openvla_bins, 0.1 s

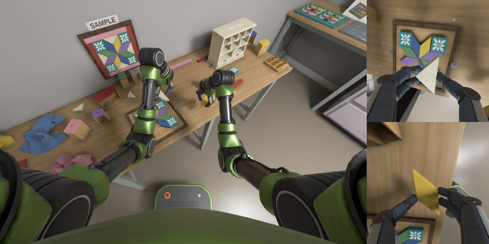R 122 -122 826, 0 49 87, 71 62 -35, 37, tips 0 -28 146, 12 26 146, -12 27 146. L -113 -141 745, -21 58 79, 77 -39 50, 28, tips 0 23 145, 12 -22 146, -12 -22 146. Base. Head 0 60. Camera 747, 0 -50 -87

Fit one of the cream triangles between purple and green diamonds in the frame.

128 128 128 128 128 128 45 128 128 128 128 128 128 128 128 128 128 128 128 128 128 128 27 128 128 128 128 128 128 128 128 128 128 128 126 128 128
